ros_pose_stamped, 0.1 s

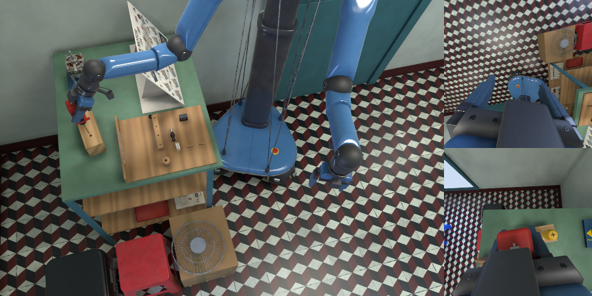R 477 -707 241, 31 -48 -82, -84 -55 0, 46. L 595 231 219, 0 0 -100, 0 -100 0, 94. Base. Camera 1103 -108 1356, -46 -3 -89, -15 99 4
right_pose: {position: {x: 0.4772, y: -0.7065, z: 0.2405}, orientation: {x: 0.839, y: -0.454, z: 0.264, w: 0.143}}
right_gripper: {position: 0.0462}
left_pose: {position: {x: 0.5946, y: 0.2308, z: 0.2188}, orientation: {x: -1.000, y: 0.000, z: 0.000, w: 0.000}}
left_gripper: {position: 0.0940}
base: {forward: 0.0000, left: 0.0000, turn_left: 0.000}

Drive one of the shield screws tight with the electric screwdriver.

right_pose: {position: {x: 0.4765, y: -0.7215, z: 0.2551}, orientation: {x: 0.835, y: -0.461, z: 0.263, w: 0.145}}
right_gripper: {position: 0.0363}
left_pose: {position: {x: 0.5941, y: 0.2309, z: 0.2186}, orientation: {x: -1.000, y: 0.000, z: 0.000, w: 0.000}}
